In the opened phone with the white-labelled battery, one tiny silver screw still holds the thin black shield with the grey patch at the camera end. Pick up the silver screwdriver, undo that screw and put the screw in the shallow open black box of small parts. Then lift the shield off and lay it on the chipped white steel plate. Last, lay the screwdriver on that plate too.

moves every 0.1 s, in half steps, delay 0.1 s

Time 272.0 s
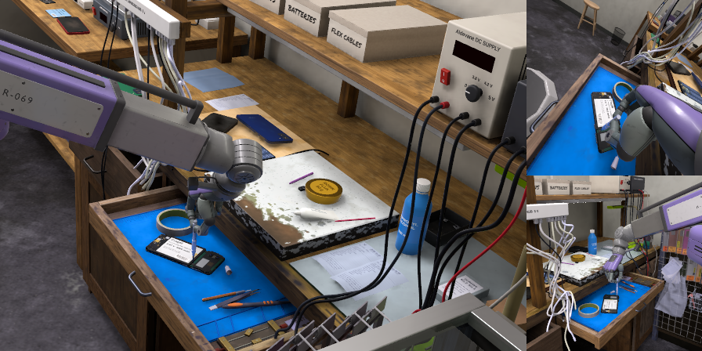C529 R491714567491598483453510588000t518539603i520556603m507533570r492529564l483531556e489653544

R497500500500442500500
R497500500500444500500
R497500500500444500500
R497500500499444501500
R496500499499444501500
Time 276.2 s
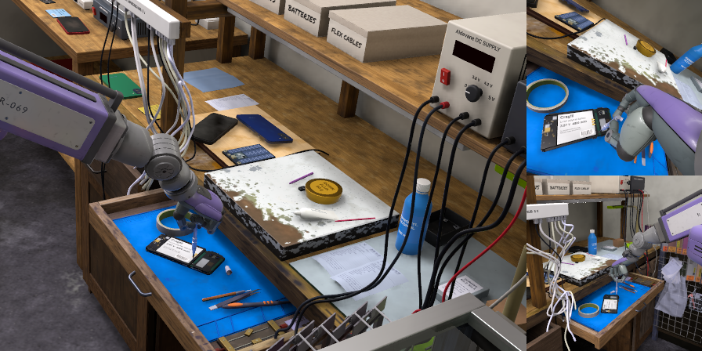C529 R491713566485598511591510540000t518539603i520556603m507533570r492529564l483531556e454650538

R499504499500490500500
R499500499500480500500
R500500500500468500500
R500500500500458500500
R501500499500454500500
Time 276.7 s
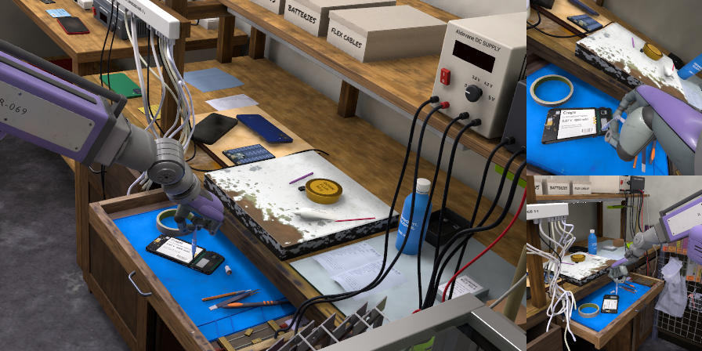C529 R490714566483598509585510552000t518539603i520556603m507533570r492529564l483531556e457651536

R501500499500450500500
R500500500500450500500
R500500500501450501500
R500500500501450501500
R500500500500450500500
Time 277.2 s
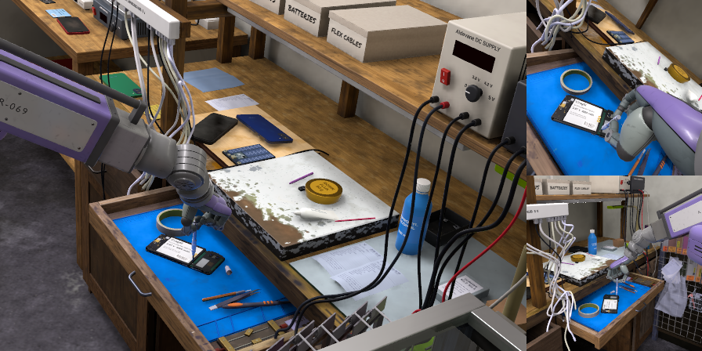C529 R491714566481598501557510582000t518539603i520556603m507533570r492529564l483531556e466651534

R500500500500450500500
R500500500500450500500
R500500500501450501500
R500500500499448501500
R500500500499450501500
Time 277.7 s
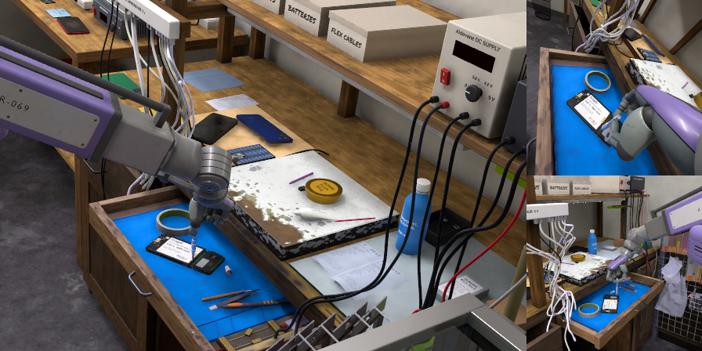C529 R491714567483598494517509598000t518539603i520556603m507533570r492529564l483531556e477652535

R499500501500450500500
R499500501500450500500
R499500501500450500500
R497500500499450501500
R499500499499450501500
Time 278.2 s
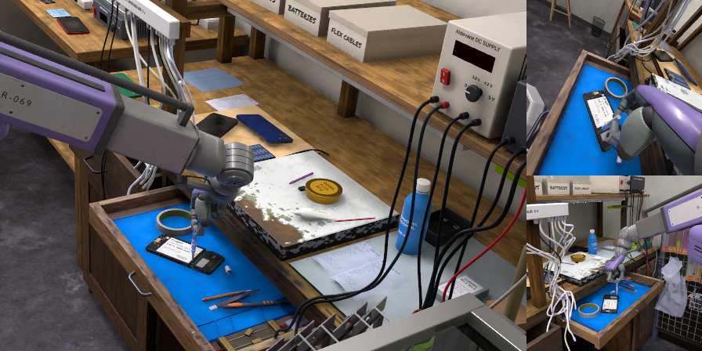C529 R491714567487598487473510596000t518539603i520556603m507533570r492529564l483531556e486653541

R499500499499450501500
R499500501500450500500
R497500500500452500500
R497500500500454500500
R499500499499456501500
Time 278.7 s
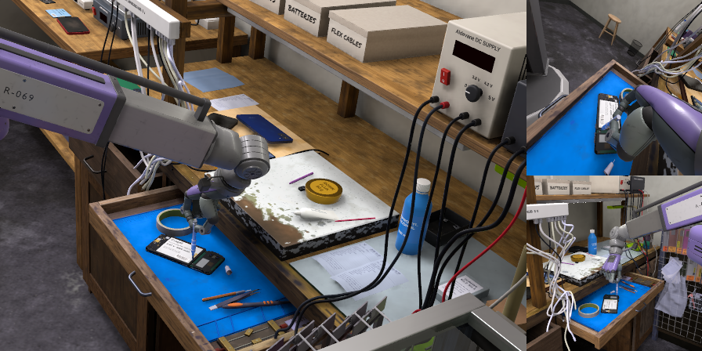C529 R491714567494598482435510576000t518539603i520556603m507533570r492529564l483531556e493653549

R499500499499466501500
hold
R499500499500496500500
hold
hold
R499496499501500499500
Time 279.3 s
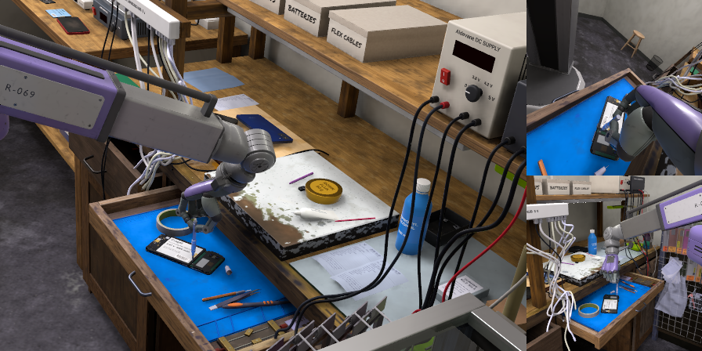C529 R491714567498598481420510559000t518539603i520556603m507533570r492529564l483531556e495653554

R497494500501498499500
R499496499
R499502499
hold
hold
